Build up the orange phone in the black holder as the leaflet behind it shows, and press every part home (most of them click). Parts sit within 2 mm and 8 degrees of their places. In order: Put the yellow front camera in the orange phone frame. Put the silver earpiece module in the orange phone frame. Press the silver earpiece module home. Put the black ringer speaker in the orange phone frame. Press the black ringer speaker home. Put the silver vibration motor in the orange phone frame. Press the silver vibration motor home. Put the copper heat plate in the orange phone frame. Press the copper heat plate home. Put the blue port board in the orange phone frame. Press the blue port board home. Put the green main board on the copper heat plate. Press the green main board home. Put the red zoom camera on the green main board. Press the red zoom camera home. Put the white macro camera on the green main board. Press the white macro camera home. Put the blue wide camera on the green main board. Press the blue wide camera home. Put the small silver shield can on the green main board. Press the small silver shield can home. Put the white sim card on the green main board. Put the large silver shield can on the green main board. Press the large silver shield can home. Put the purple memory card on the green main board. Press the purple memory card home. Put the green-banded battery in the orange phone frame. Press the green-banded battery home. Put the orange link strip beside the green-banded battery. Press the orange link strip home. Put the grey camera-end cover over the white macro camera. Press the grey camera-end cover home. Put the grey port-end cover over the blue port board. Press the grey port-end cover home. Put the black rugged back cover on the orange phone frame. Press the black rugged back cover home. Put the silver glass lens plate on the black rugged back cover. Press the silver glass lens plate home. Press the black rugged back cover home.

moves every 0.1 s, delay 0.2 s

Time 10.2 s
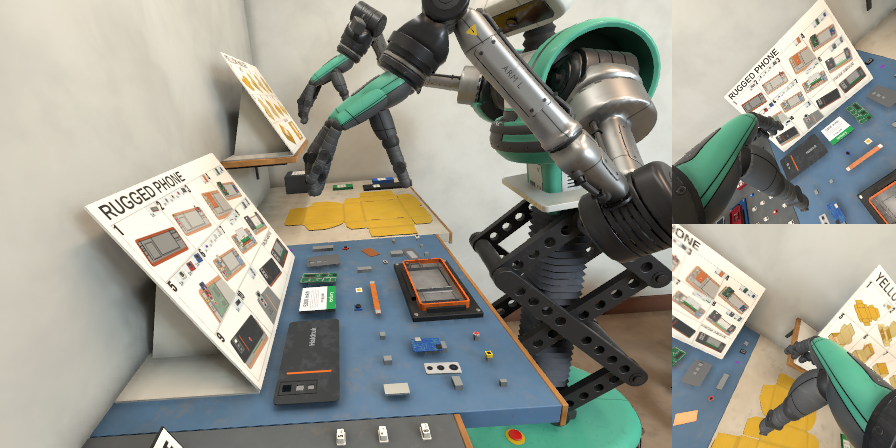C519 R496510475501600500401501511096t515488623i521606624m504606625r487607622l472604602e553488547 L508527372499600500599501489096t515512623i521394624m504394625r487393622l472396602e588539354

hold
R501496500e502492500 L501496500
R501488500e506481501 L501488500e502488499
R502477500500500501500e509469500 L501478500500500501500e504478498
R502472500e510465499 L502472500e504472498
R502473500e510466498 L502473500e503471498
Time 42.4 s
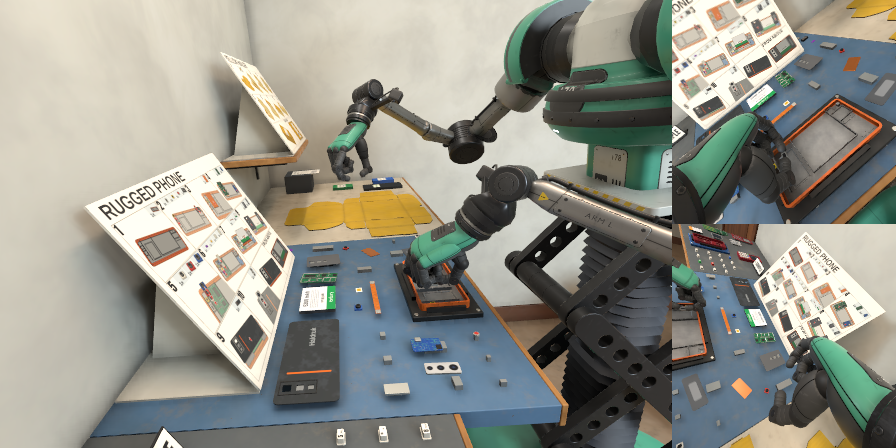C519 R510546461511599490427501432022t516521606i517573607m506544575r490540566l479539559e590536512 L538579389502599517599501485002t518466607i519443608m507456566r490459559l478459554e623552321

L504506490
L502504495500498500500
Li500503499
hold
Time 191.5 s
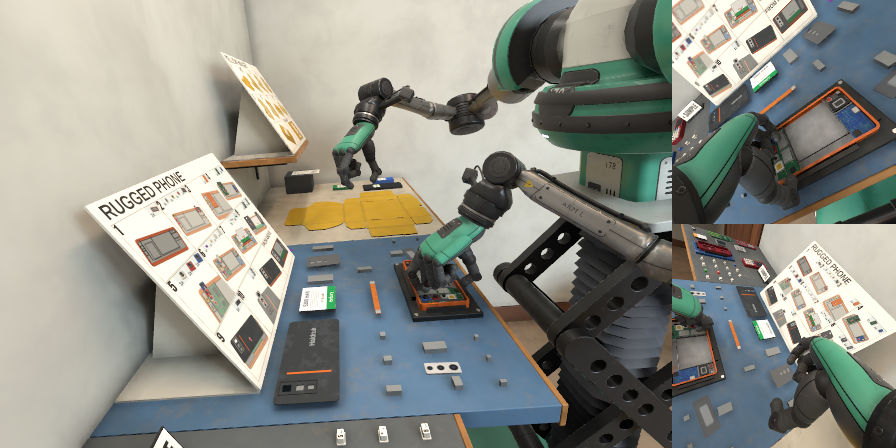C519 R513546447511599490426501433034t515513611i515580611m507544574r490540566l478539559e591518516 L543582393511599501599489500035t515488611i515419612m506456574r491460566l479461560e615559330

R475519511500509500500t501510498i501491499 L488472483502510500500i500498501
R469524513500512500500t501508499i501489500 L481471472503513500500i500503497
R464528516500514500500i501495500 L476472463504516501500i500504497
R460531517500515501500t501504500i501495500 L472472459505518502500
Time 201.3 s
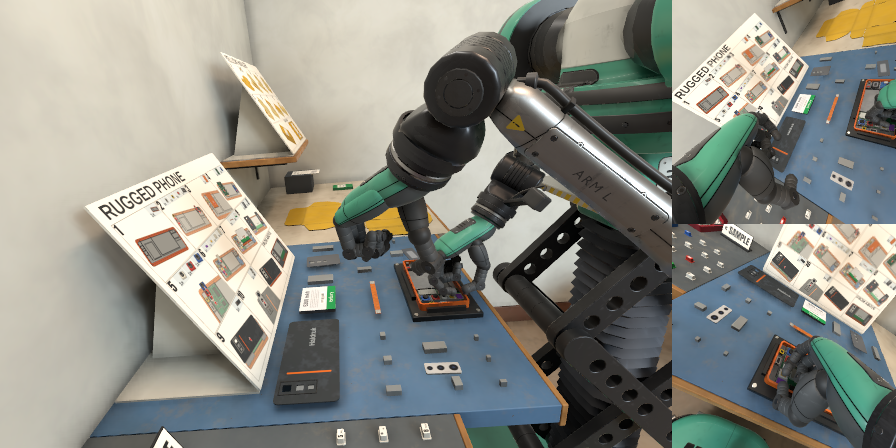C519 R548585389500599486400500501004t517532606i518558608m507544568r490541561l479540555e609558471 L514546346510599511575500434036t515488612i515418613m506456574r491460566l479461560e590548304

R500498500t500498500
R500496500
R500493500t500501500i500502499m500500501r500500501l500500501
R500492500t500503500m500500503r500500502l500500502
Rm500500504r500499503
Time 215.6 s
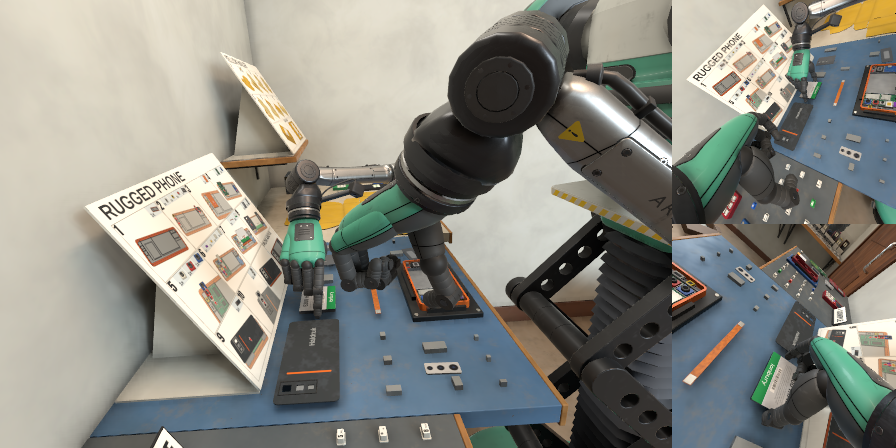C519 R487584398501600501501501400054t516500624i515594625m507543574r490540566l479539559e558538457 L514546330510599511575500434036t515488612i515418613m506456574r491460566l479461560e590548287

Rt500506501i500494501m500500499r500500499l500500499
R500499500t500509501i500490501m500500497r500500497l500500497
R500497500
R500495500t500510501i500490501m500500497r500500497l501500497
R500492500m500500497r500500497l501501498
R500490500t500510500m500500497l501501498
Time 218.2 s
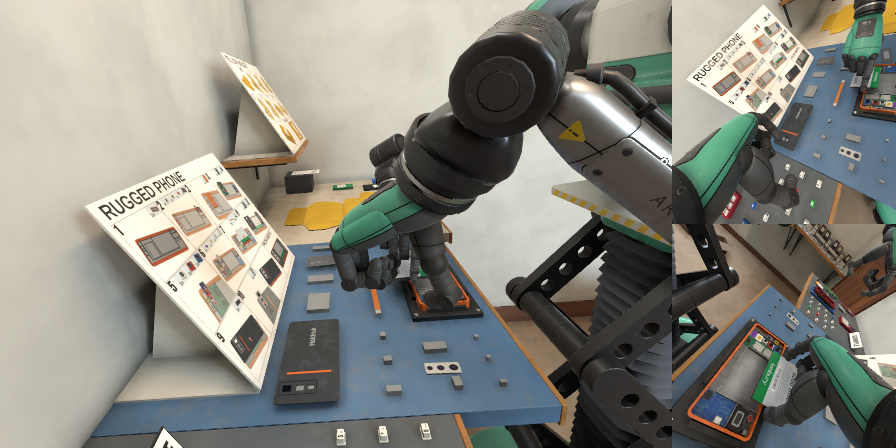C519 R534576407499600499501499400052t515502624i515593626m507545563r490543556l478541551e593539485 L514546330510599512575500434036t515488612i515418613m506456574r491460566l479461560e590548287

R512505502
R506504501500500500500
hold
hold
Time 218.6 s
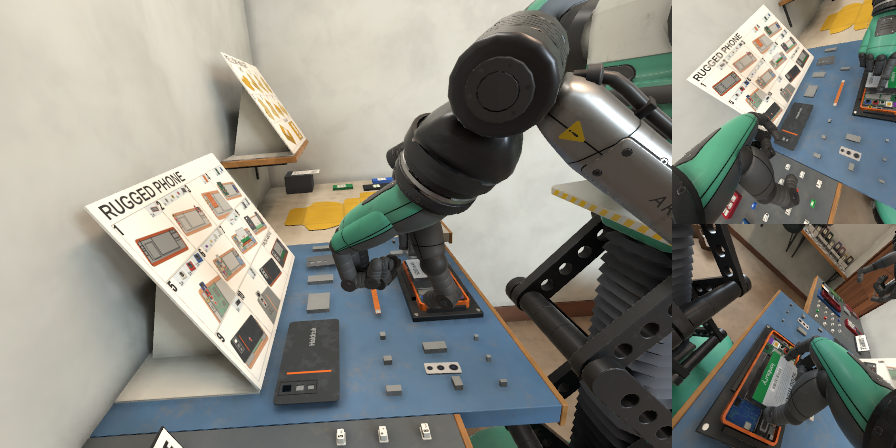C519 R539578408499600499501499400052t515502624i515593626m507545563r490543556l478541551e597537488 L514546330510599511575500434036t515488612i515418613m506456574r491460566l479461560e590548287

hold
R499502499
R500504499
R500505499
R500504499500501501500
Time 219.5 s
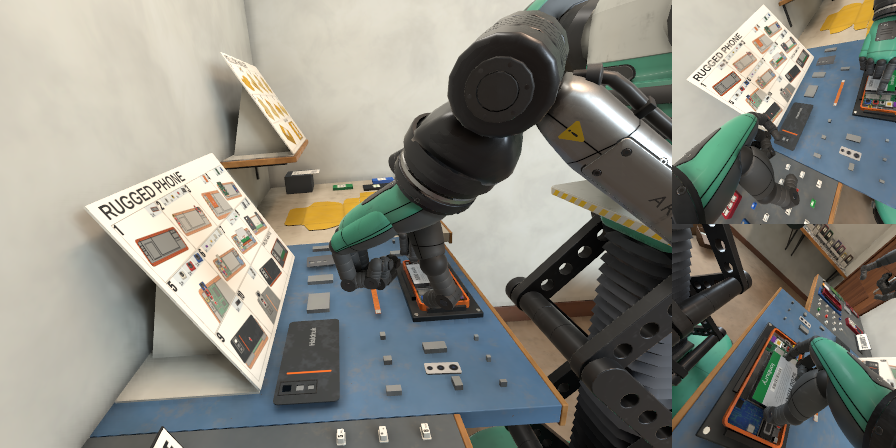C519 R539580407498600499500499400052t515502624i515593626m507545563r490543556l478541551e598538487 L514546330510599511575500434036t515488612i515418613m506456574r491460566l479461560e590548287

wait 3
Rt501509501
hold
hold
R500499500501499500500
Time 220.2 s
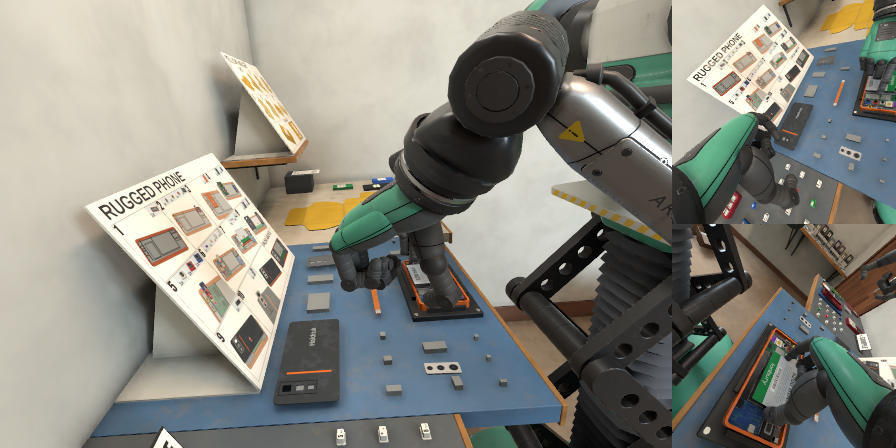C519 R539580407498600499501499400052t515502624i515593626m507545563r490543556l478541551e598538487 L514546330510599511575500434036t515488612i515418613m506456574r491460566l479461560e590548287

hold
hold
Ri500491500
Rt501504500i500496500
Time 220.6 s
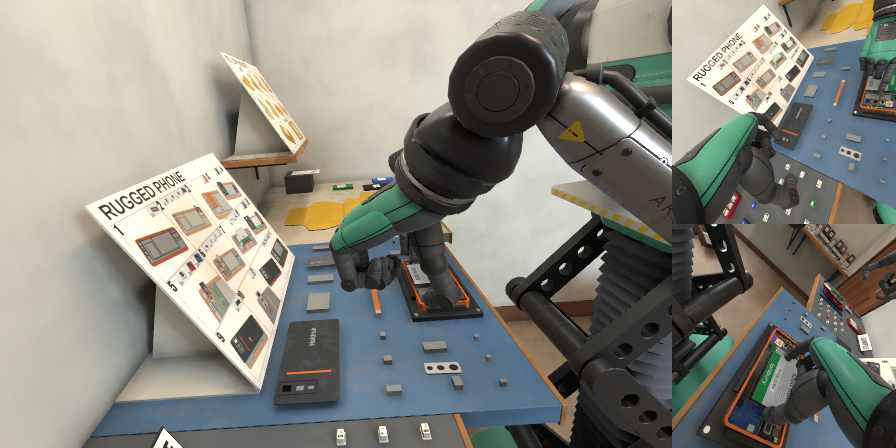C519 R539580407498600500501500400052t516502625i515593626m507545563r490543556l478541551e598538487 L514546330510599511575500434036t515488612i515418613m506456574r491460566l479461560e590548287

Rt499500500i500501500
Rt500499500
Rt500498500i500501500
Rt500497500i500502500m500500501
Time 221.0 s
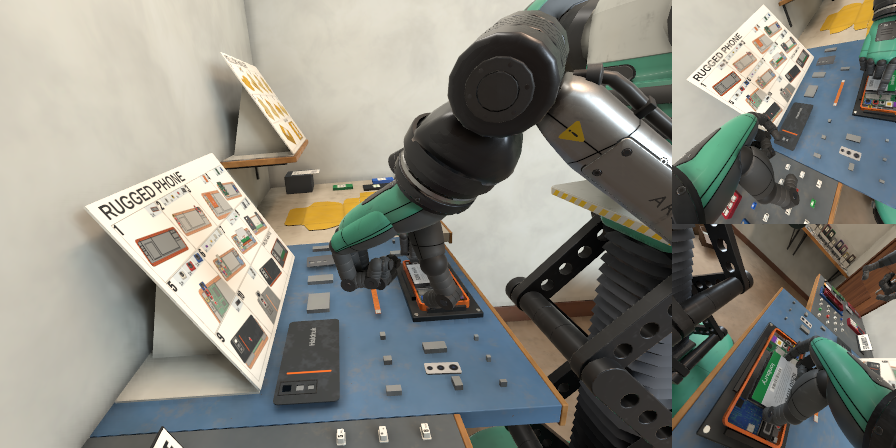C519 R539580407498600500501500400054t516501624i515594625m507545563r490543556l478541551e598538487 L514546330510599511575500434036t515488612i515418613m506456574r491460566l479461560e590548287

Rt500495500i500504500m500499505r500499502l501498503
Rt499496500m500498507r500498506l500498505
Rm500499507r500499505l500499504
R501499500m500500506r500497504l500499505
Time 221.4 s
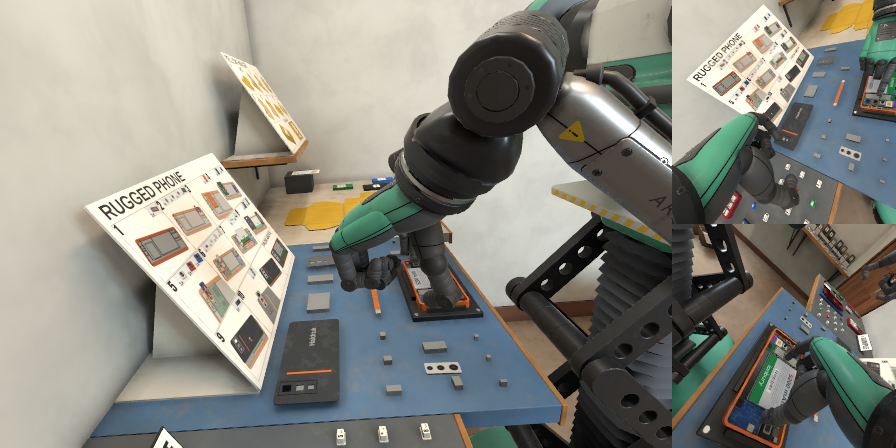C519 R539580407498600500501500400059t516496624i515598625m507544566r490542557l479540552e598538487 L514546330510599511575500434036t515488612i515418613m506456574r491460566l479461560e590548287

R501497500r500498503
R500494500r500499503l501500504
R500492500r500500502l501500502
R500494500m500500501r500500502
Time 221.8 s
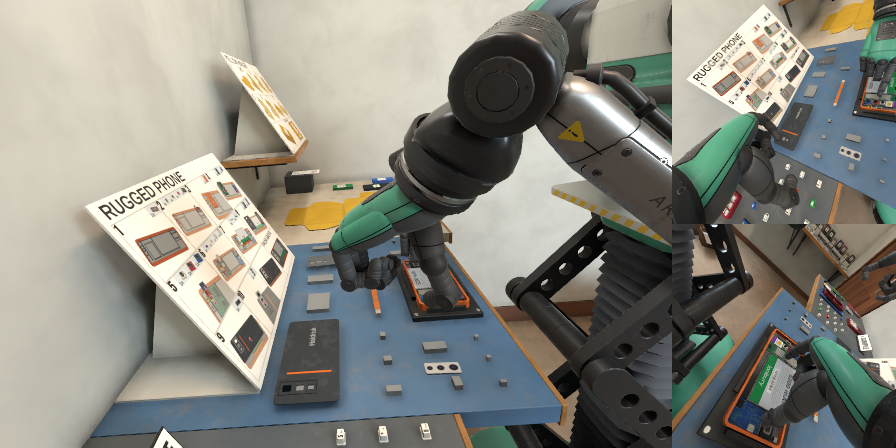C519 R539579407498600500501500400061t515495624i515598625m507543573r490539563l478539558e597538487 L514546330510599511575500434036t515488612i515418613m506456574r491460566l479461560e590548287

R500497500r500501502
hold
hold
R500500501501500499500i500499500
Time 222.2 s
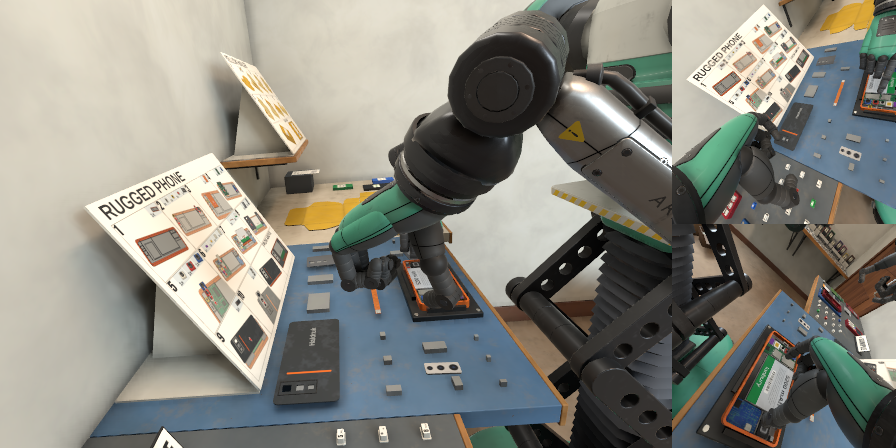C519 R539577408498600500501500400061t515495624i515598625m507543574r490540566l479539559e597537488 L514546330510599511575500434036t515488612i515418613m506456574r491460566l479461560e590548287

R500499509503500499500t500506500i500494500
R500500517506500499500t500509499i500488494
R501503519508500499500t500511493i500488491
R500507516508500499500t500511487i500494493
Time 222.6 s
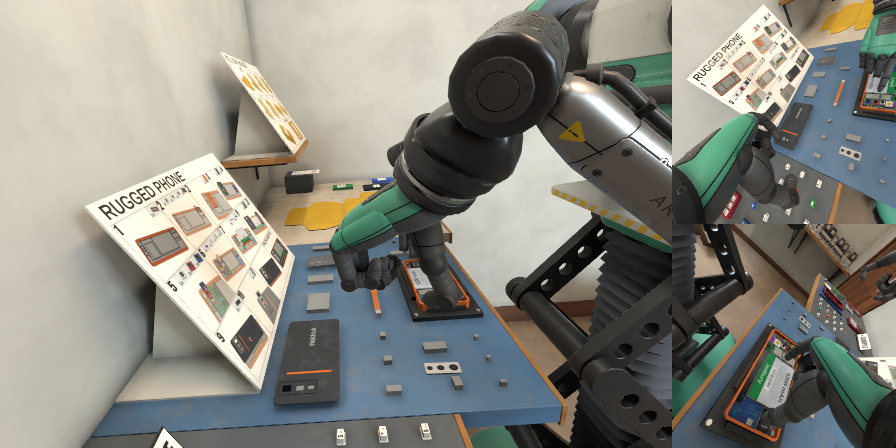C519 R539577411499600504501504400051t515501624i515590625m507543574r490540566l479539559e597536489 L514546330510599511575500434036t515488612i515418613m506456574r491460566l479461560e590548287

R500510510507500499500t500504493i500497492
R500511504505500499500t500503494
R500507500503500499500t500503498i500497498r500500499
Rt500502497i500500499r499500500
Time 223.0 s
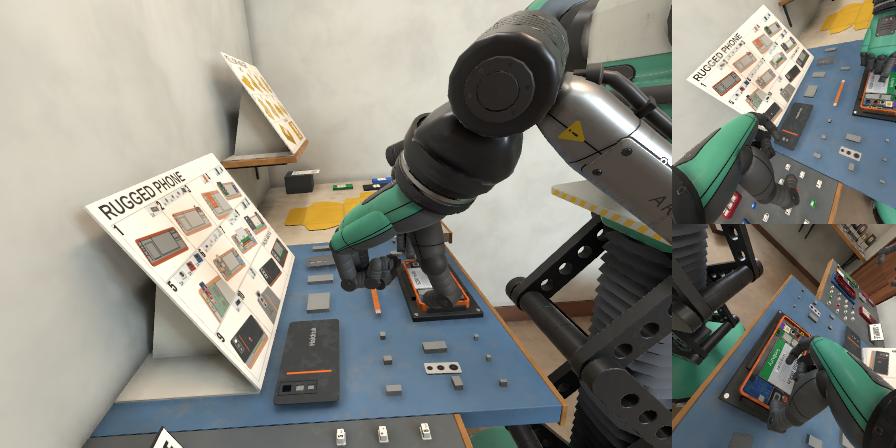C519 R539581416500599514502514401038t515510615i515582613m507543574r490540566l479539559e596535490 L514546330510599511575500434036t515488612i515418613m506456574r491460566l479461560e590548287

Rr499500500
Rr500500501
hold
R500501499
R500502499
R500503500
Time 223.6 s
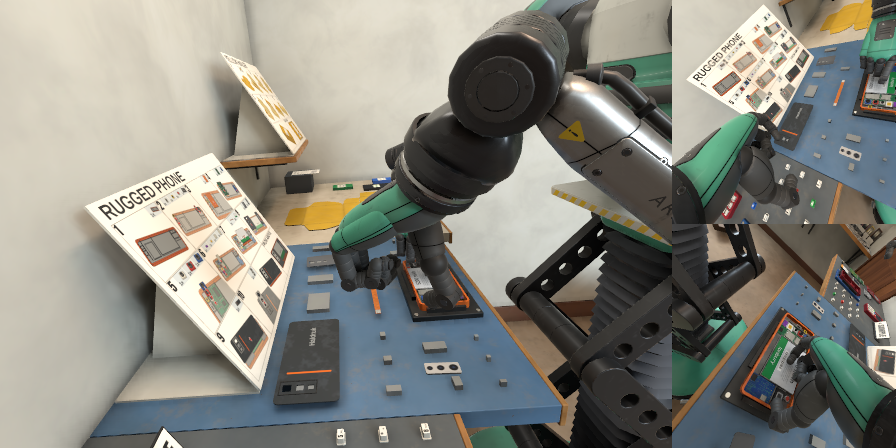C519 R539582416501599515501515401035t515512612i515582612m507543574r490540567l479539559e595535489 L514546330510599511575500434036t515488612i515418613m506456574r491460566l479461560e590548287

hold
R501503501
hold
Ri499500501
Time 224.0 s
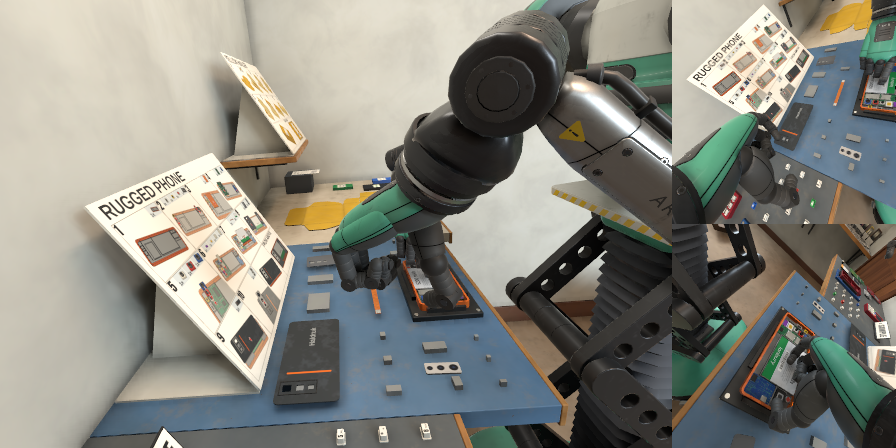C519 R539582416501599514501514401035t515512612i515582612m507543574r490540567l479539559e595536489 L514546330510599511575500434036t515488612i515418613m506456574r491460566l479461560e590548287

R500502501
Ri500501502
Ri500501502
R500502501
R500501501 L500500501t501497497i501503496
R499492502501503500500 L500504508500497500500t501492495i501509495
R497482503500507499500 L500509516500494500500t502489496i502512496
R492474506498512498500 L501515524500491500500t501490497i501510498
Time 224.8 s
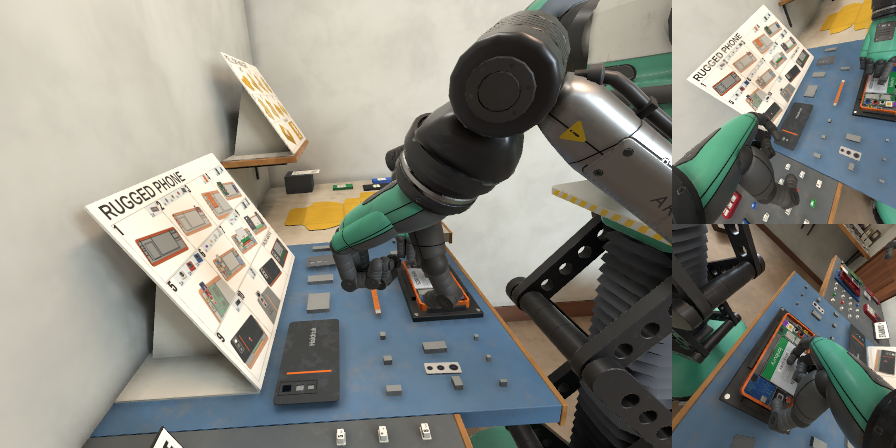C519 R539582416501599514501514401035t515512612i515581613m507543574r490540567l479539559e596535489 L514546330510599511575500434033t516486610i516420610m506456574r491460566l479461560e590549288

R486471509497516498500i500500499 L501519530500488500500t501490499i501510500
R481472512496518497500 L501523538500485500500i501505500
R478473514496519497500 L501526544500483501500t501495500i501505500
R477475515496519498500 L502528547500482501500t501495500i501505500
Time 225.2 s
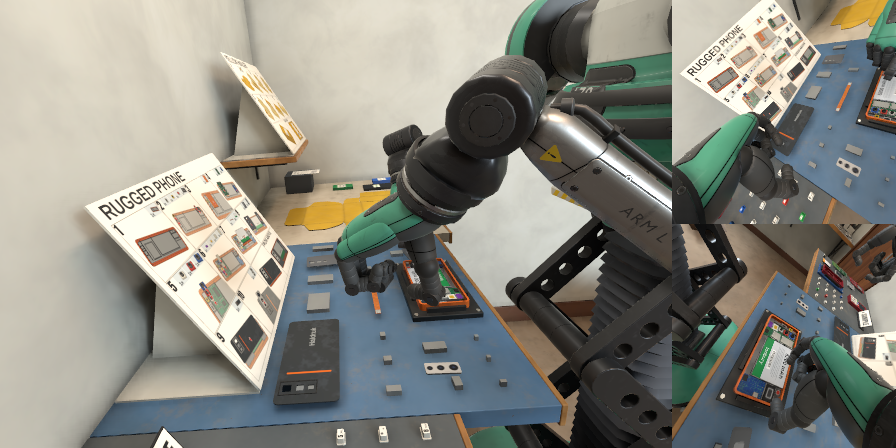C519 R535572418505599511483512402036t515512612i515582613m507543574r490540567l479539559e595533491 L513553341509599513584499446013t517473606i517433608m506456574r491460566l479461560e593552293

R478475515496520498500 L502528547500481501500t500504499i500503499l500500499
R478475515496520498500 L502528546500481501500t500503500i500502500e512513536
R478474514496519499500 L502528546500482501500t500499500e511510537
R478475514496519500500 L502527543500483501500t500497500e503506526
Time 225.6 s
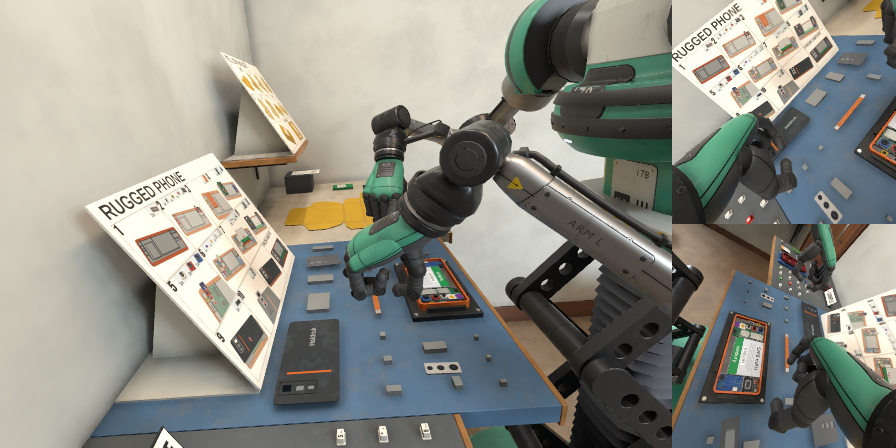C519 R526561423511599503457507410036t515512612i515582613m507543574r490540567l479539559e594531493 L513564359505599515595500469009t518471606i518438607m506456574r491460566l479461559e597557306

R478475515495519500500 L501524539500485501500t500496500e494501513
R479476514495518499500 L501521530500488501500t500499499i500503499m500500499r499500499e489500506
R481478512496516500500 L501517523501491500500t500499500i500501500m500500501r499500500l500500501e490499503
R489487507498510500500 L501515514501493500500i500502499m500501500l500500501e493499501
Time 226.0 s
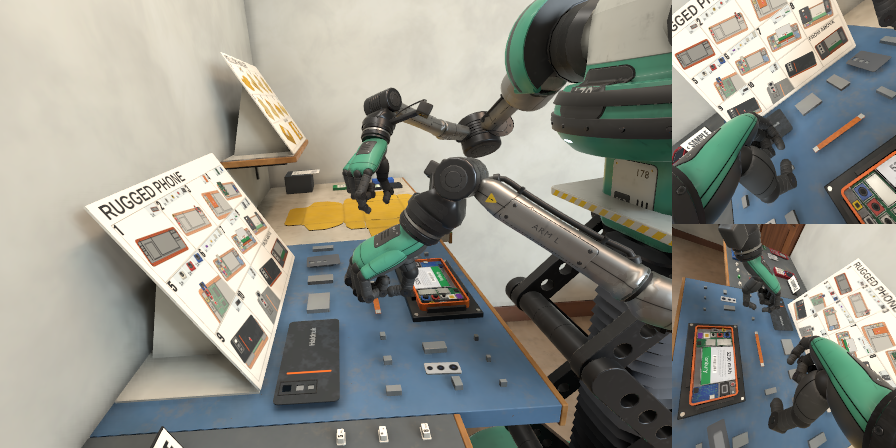C519 R517551429511599493435502424036t515512612i515582613m507543574r490540567l479539559e592529493 L513575376501599515600500491006t518468606i518438608m506456574r491460566l479461559e596559313

R496494503 L500512507500494500500i500499500m500500501e496499499
R500499500500501500500 L500508502t500499500e498499498
R500500500
hold
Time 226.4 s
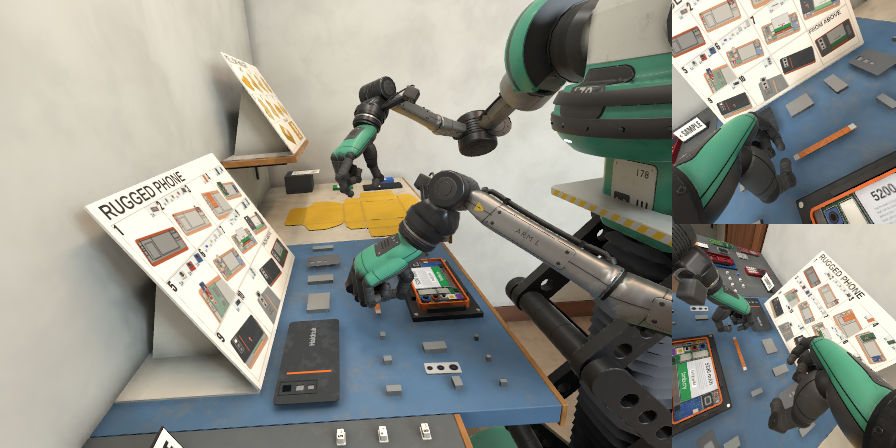C519 R513546431511599489426501432036t515512612i515582613m507543574r490540567l479539559e591529493 L513581382500599516600500501005t518468606i518439607m506457574r490460566l479461560e593558313

hold
L500504503
L499508506
L499510506
L499509505
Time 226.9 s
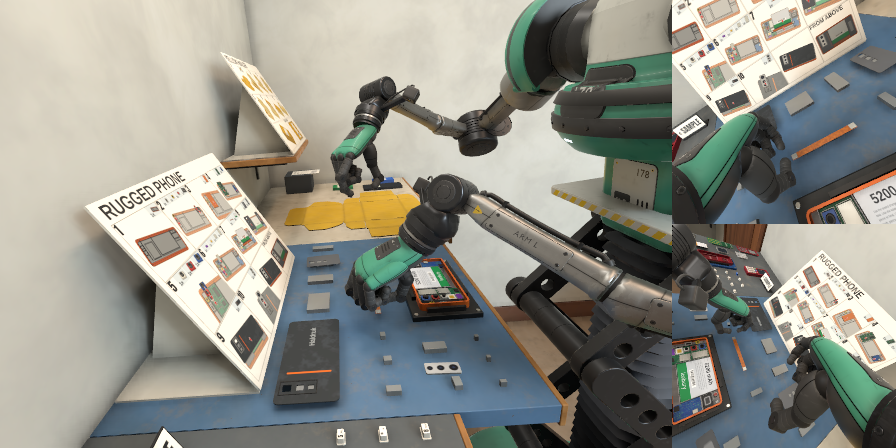C519 R513546431511599489426501433036t515512612i515582613m507543574r490540567l479539559e591529493 L512582382500599516600500501005t518467606i518439608m506456574r490460566l479461560e593558314

L500508503501500501500
L500507501
L500504500500500500500
hold
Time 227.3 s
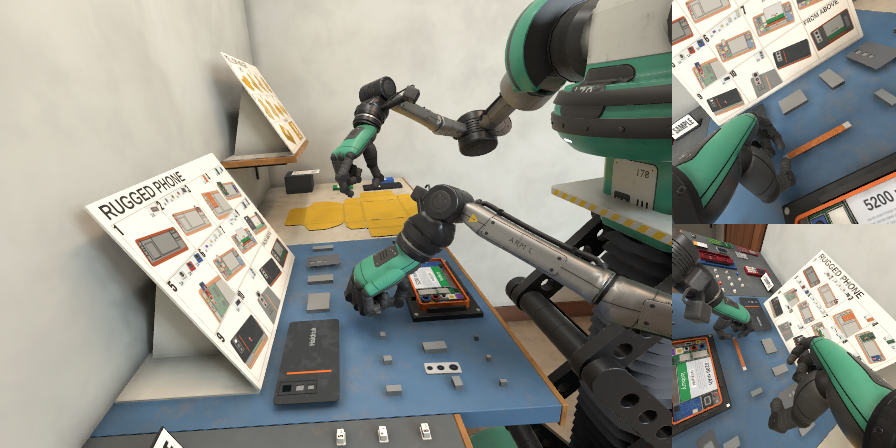C519 R513546431511599489426501433036t515512612i515582613m507543574r490540567l479539559e591529493 L512586384499599516600501501005t518467606i518439608m506456574r490460566l479461560e594559315

hold
hold
Lt500495500i500505500
hold
Li501505500
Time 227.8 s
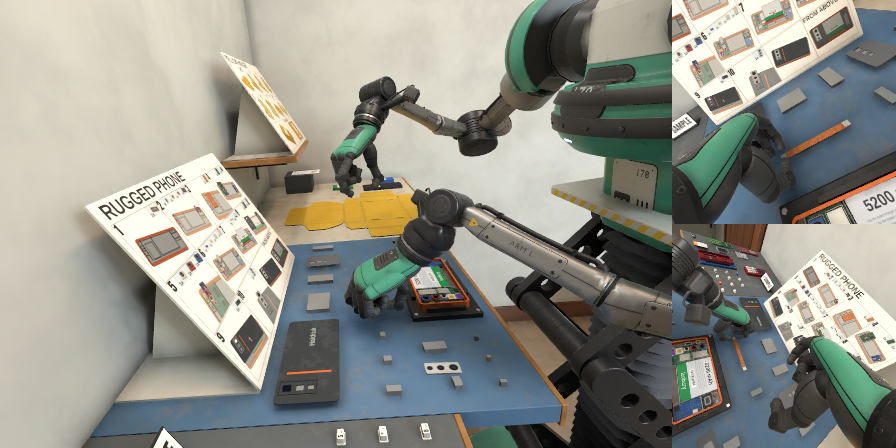C519 R513546431511599489426501433036t515512612i515582613m507543574r490540567l479539559e591529493 L512587384500599516600500501004t518467606i518439608m506456574r490460566l479461560e594559315

Li501505500
Lt500504500i500501500
Lt500501498i500502498m500500498r500500499l500500499
L500498500t500499498i500503498m500500497r500500497l500500497
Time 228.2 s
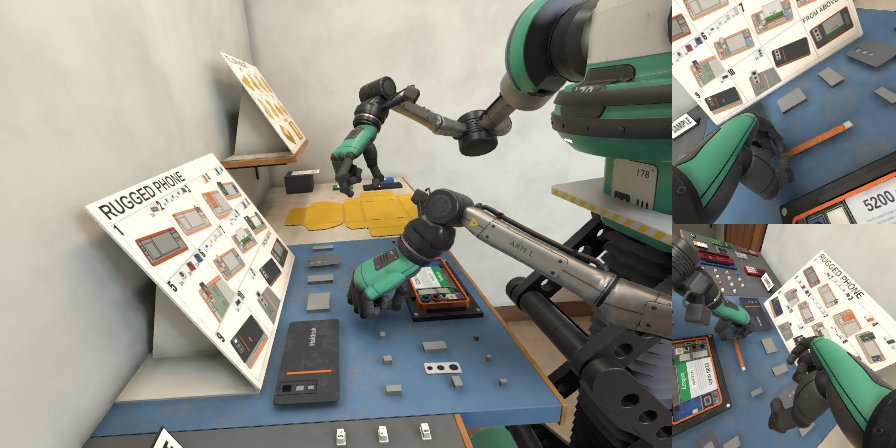C519 R513546431511599489426501433036t515512612i515582613m507543574r490540567l479539559e591529493 L512587384500599516600500501000t517463607i519444609m506456574r490460566l479461560e594559315

L500496500t500497499m500500497
L500493500t500499501i500501501m500500502r500500501l500500501
L500491500t500497501i500502501e494499496
L500492500t500497501e492498494
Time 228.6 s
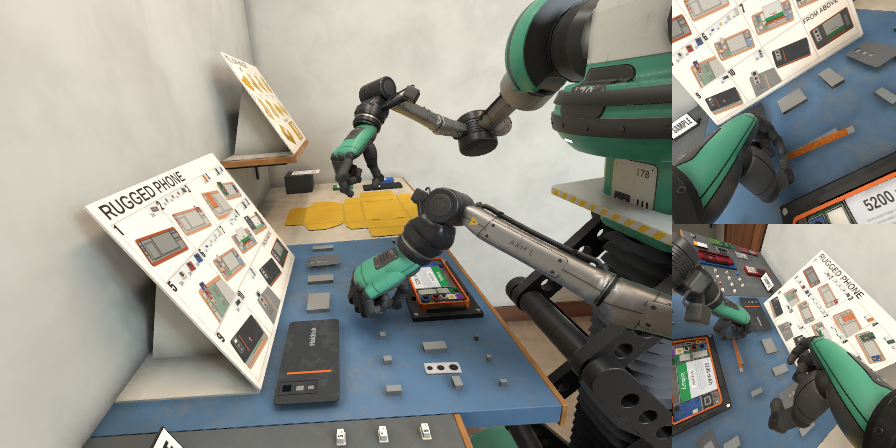C519 R513546431511599489426501433036t515512612i515582613m507543574r490540567l479539559e591529493 L512586384500599516600500501000t518463605i519447607m506457571r490460564l478461557e594559315

Lt500496501
Lt500496501
Lt500500499
L501495499t500502499i500500499
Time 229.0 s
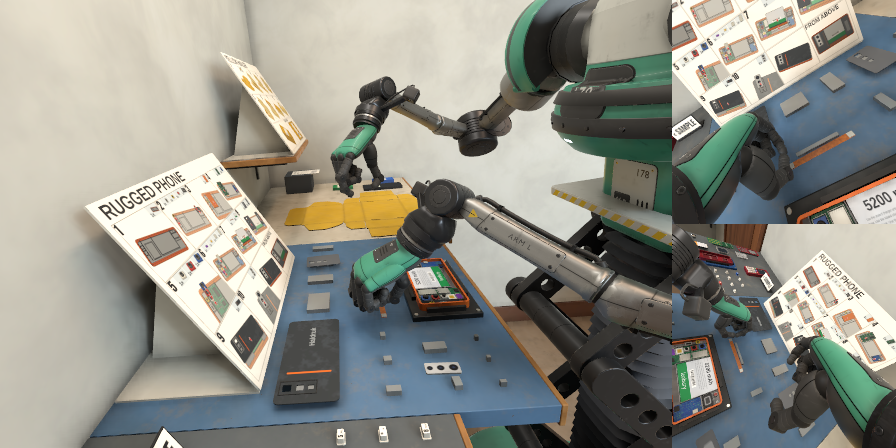C519 R513546431511599489426501433036t515512612i515582613m507543574r490540567l479539559e591529493 L512583384499599516600500501000t517460607i519447608m506457574r490460566l478461560e592558313

L502489498500499500500t500504499i500496499
L504490495t500506501i499493500
L507497492500499500500t500505500i499493500
L507506492
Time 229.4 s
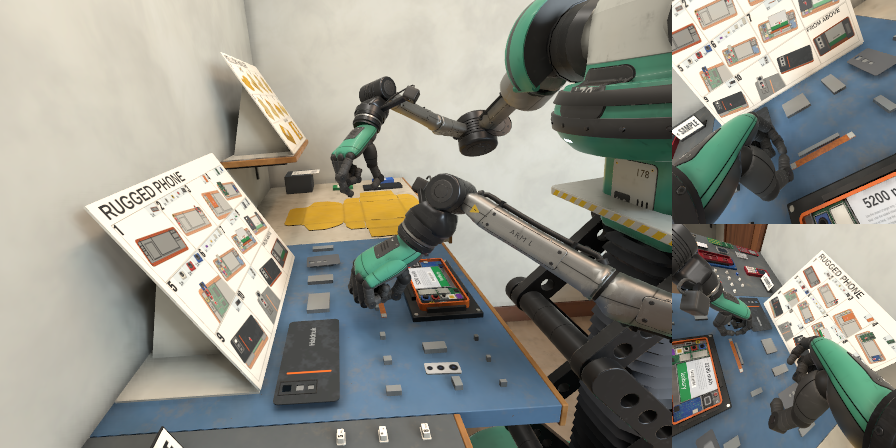C519 R513546431511599489426501433036t515512612i515582613m507543574r490540567l479539559e591529493 L513580383499599516600501502000t517463606i519444607m506456575r490460566l478461560e592558313

L504509496
L501508499
L500504500
hold
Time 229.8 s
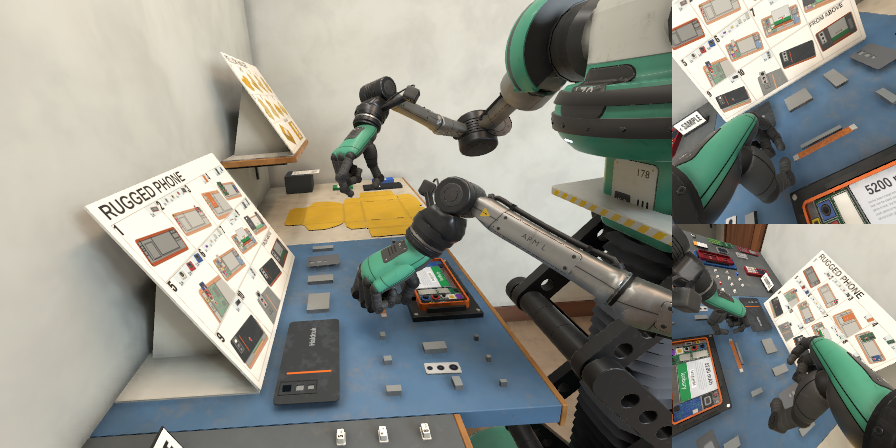C519 R513546431511599489426501433036t515512612i515582613m507543574r490540567l479539559e591529493 L515583381499599516600500502003t517466606i518440608m506456575r490460566l478461560e594558311

hold
L500503503500499500500
L500508506
L500510507
L500509505
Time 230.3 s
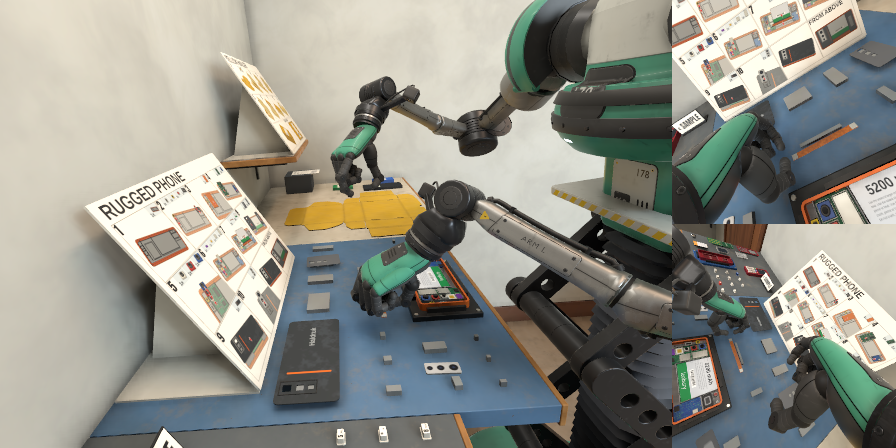C519 R513546431511599489426501433036t515512612i515582613m507543574r490540567l479539559e591529493 L515584382499599516600500503003t517466606i518440608m506456575r490460566l478461560e594558312

L500507503
L500506502
L500504501
hold
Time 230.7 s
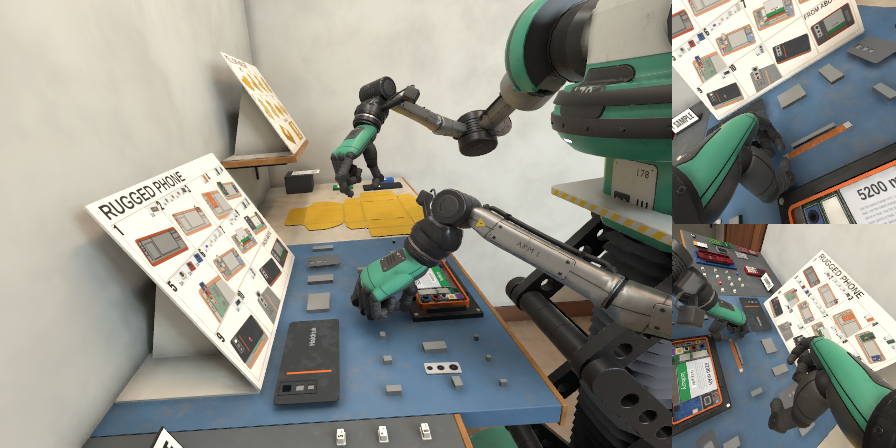C519 R513546431511599489426501433036t515512612i515582613m507543574r490540567l479539559e591529493 L514588384499599516600500503003t517466606i518440608m506456575r490460566l478461560e595559313

hold
hold
Lt500495500i500505500
hold
hold
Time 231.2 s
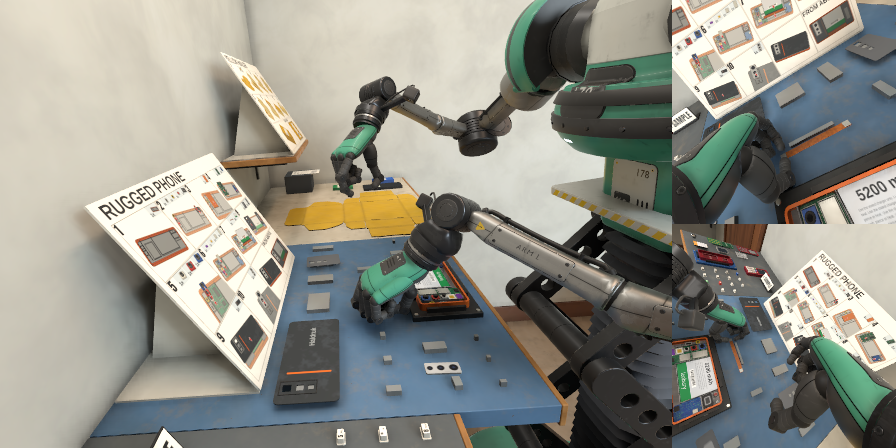C519 R513546431511599489426501433036t515512612i515582613m507543574r490540567l479539559e591529493 L514589384499599516600500503002t517466606i518441608m506456575r490460566l478461560e595559313

Li500505500
Lt500501499i500502499m500500499l501500499
Li501502498m500500497r500500497l501500498
L500499500t501497498i501504498l501500497
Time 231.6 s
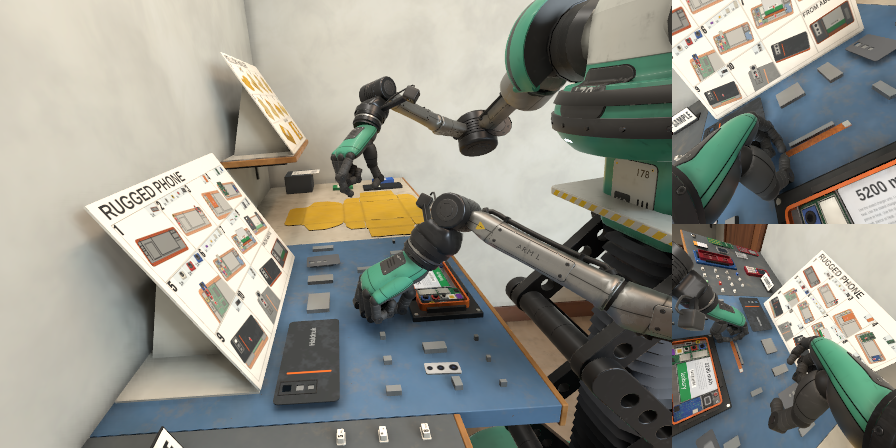C519 R513546431511599489426501433036t515512612i515582613m507543574r490540567l479539559e591529493 L514589384499599516600500503000t517463607i518444609m506457574r490460566l478461559e595559313

L500496500m500500497r500500497
L500493500i500503500m500500497r500500497l500500498
L500491500i500503499m500500497l500499498
L500489500m500500497r500499498
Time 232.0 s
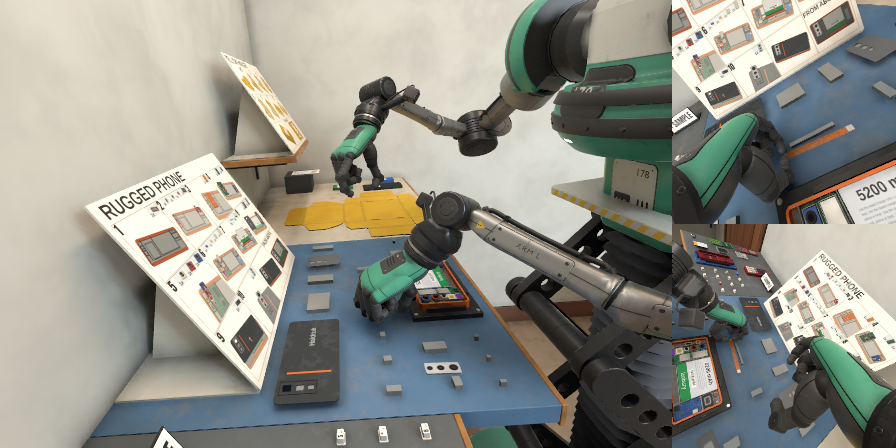C519 R513546431511599489426501433036t515512612i515582613m507543574r490540567l479539559e591529493 L514587384499599516600500503000t518464606i519445608m506456570r490460562l479461556e595559313

L500488500l500499499
L500489500
hold
hold
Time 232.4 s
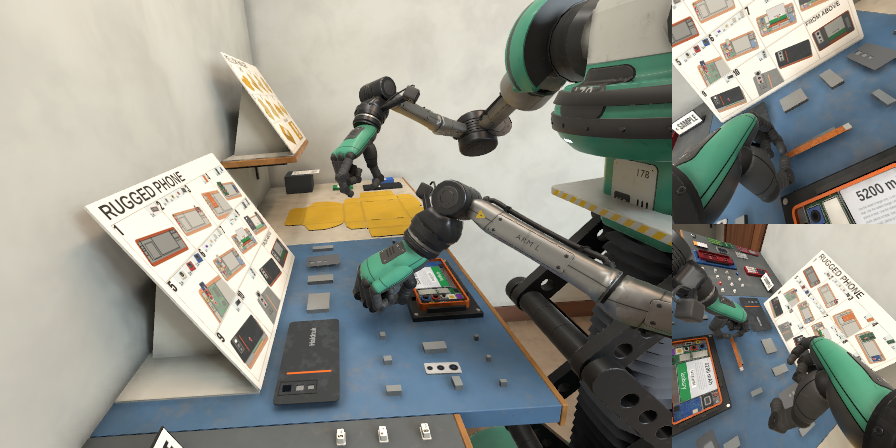C519 R513546431511599489426501433036t515512612i515582613m507543574r490540567l479539559e591529493 L514583384499599516600500503000t518464606i519445609m506456567r490459561l478459555e594558314

hold
L503493501
L508486502
L520486505501500499500
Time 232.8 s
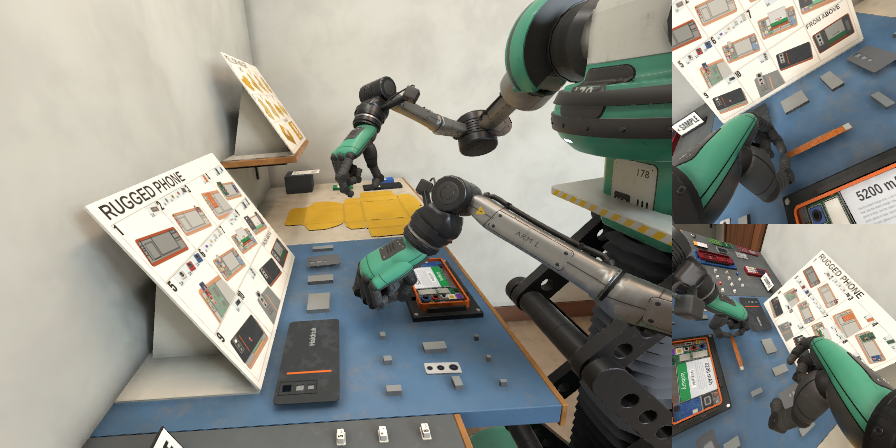C519 R513546431511599489426501433036t515512612i515582613m507543574r490540567l479539559e591529493 L515582384499599516600500503000t518464606i519445609m506456567r490459561l478459555e594559314

L533491508e514502496
L544496510502501500500
L549498511502501500500
L546500511
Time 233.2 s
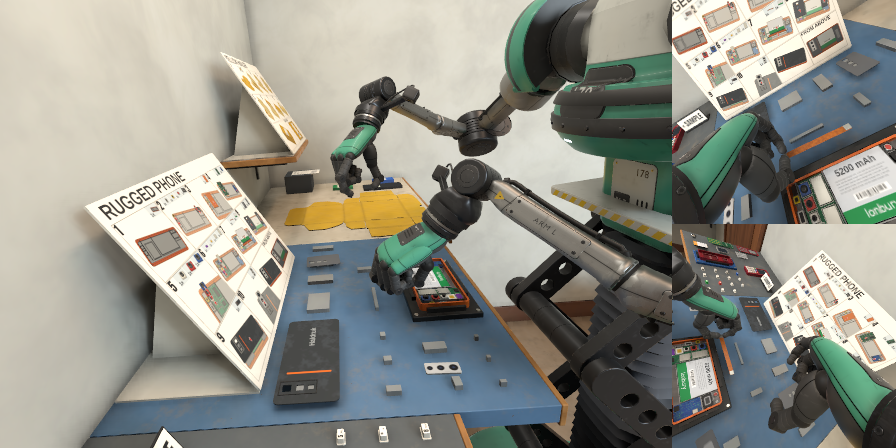C519 R513546431511599489426501433036t515512612i515582613m507543574r490540567l479539559e591529493 L526578387499598518600500503000t518464606i519445609m506456567r490459561l478459555e599559313

L539500510501500500500
L531502508
L524503506501501499500
L515505504t500497499i501503497r500499499
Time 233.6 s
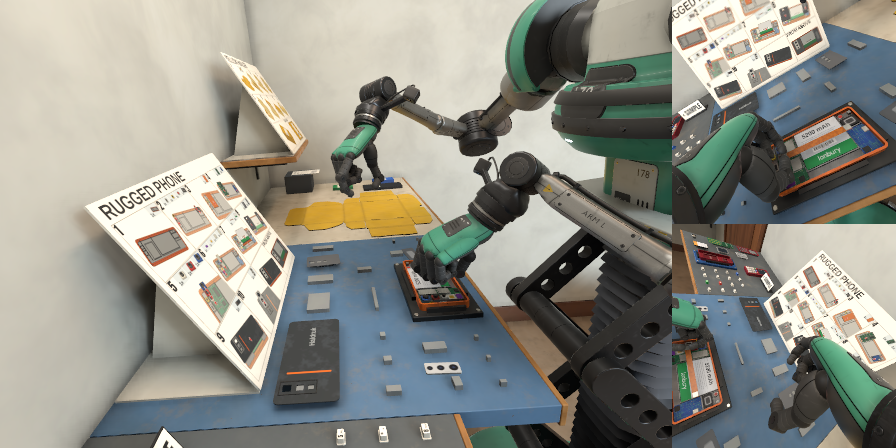C519 R513546431511599489426501433036t515512612i515582613m507543574r490540567l479539559e591529493 L543578392499598519600500503000t518464606i519445609m506456567r490459561l478459555e609559313

L508507502
L503506501
hold
hold
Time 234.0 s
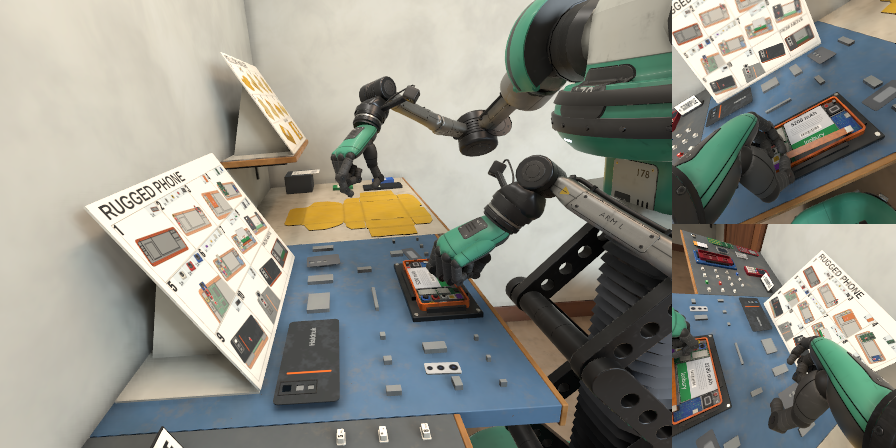C519 R513546431511599489426501433036t515512612i515582613m507543574r490540567l479539559e591529493 L547580393500598520600500502000t517464607i519445607m506456567r490458560l478459555e611559312

hold
L501503499501499500500
L501506499502498501500
L501507499502497501500
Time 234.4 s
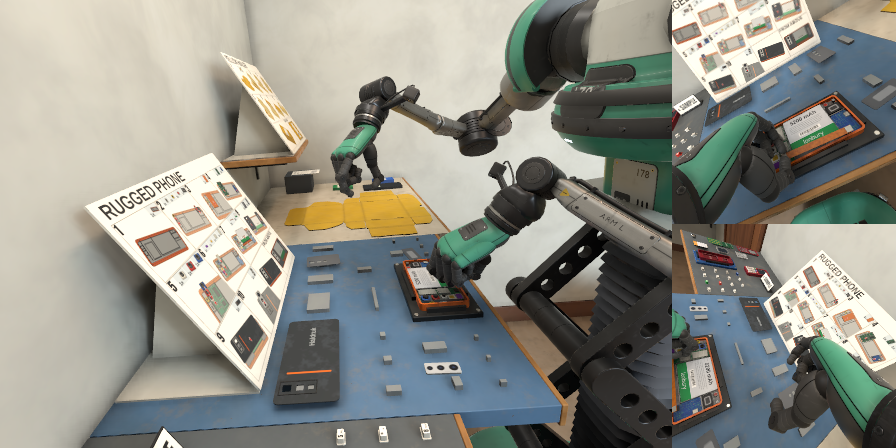C519 R513546431511599489426501433036t515512612i515582613m507543574r490540567l479539559e591529493 L547581393500598520600499502000t517464607i519445607m506456567r490458560l478459555e612559312

L500505500
L500503500
hold
hold
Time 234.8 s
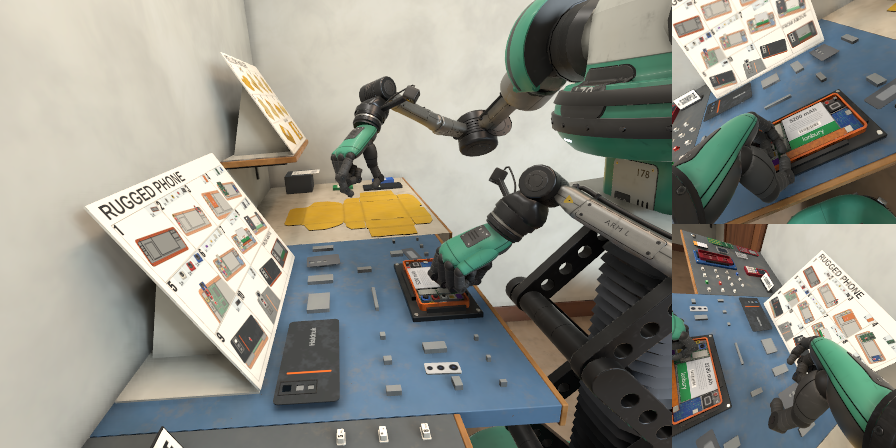C519 R513546431511599489426501433036t515512612i515582613m507543574r490540567l479539559e591529493 L547583393499598522600500505000t517464607i519445607m506456567r490458560l478459555e613558311

Li500502500
Lt500497499
Lt500499500i500501500
Lt500501500i500500499
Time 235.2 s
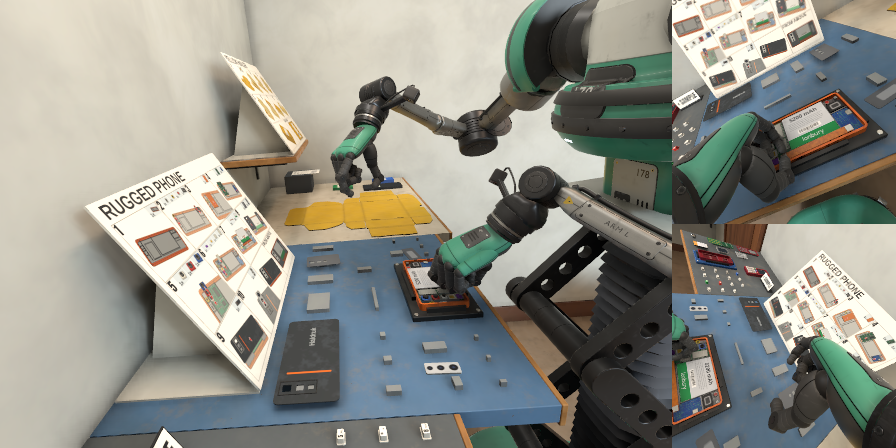C519 R513546431511599489426501433036t515512612i515582613m507543574r490540567l479539559e591529493 L547583393499598522600500505000t517464607i519445608m506456567r490458560l478459555e613558311

Lt500502500i500499499
Lt500503500i500497500
Li499495500m500500502r500500502l500500501
Lr500502503l500500502
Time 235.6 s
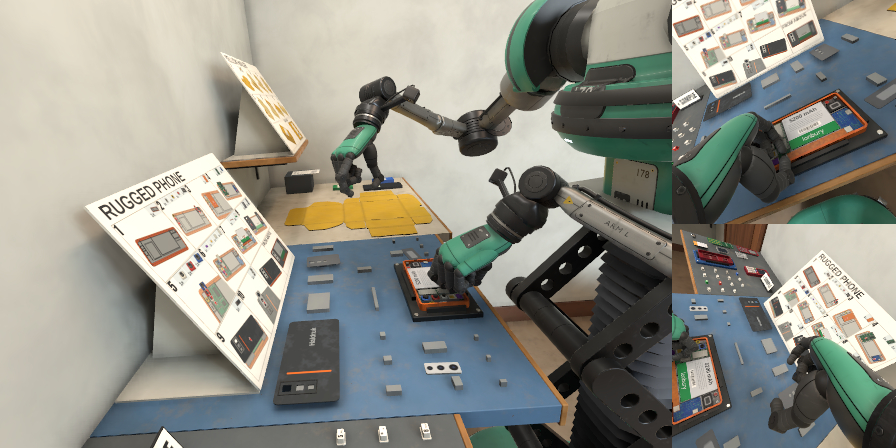C519 R513546431511599489426501433036t515512612i515582613m507543574r490540567l479539559e591529493 L547583393499598522600500505001t517466607i519444607m506456567r490458560l478459555e613558311

Lm500500505r500502503
Lt500500499m500500505r500501503l500500502
L500498500m500501503
L500496500m500500502r500500502e496500500
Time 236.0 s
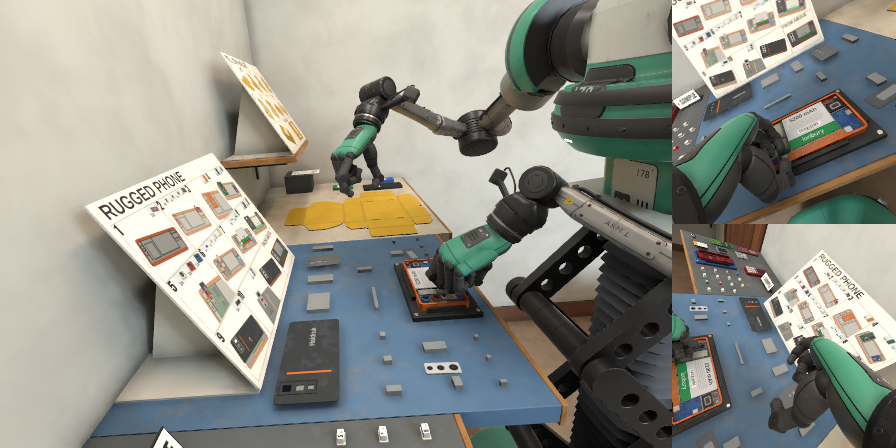C519 R513546431511599489426501433036t515512612i515582613m507543574r490540567l479539559e591529493 L547583393499598522600500505004t517467607i518440607m506457572r490460563l478459557e613558311

L500493500r500500502l501500501
L500493500
L500495500l500501501
L500497500500499500500l500501501
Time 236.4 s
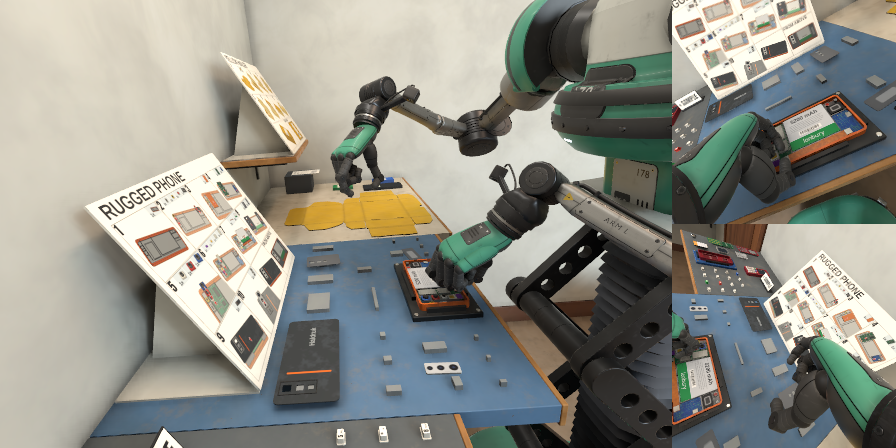C519 R513546431511599489426501433036t515512612i515582613m507543574r490540567l479539559e591529493 L547581393499598522600500505004t517467606i518440607m507457574r490460566l479459558e612559311

hold
L500500500
hold
Le491500495
Le482499491
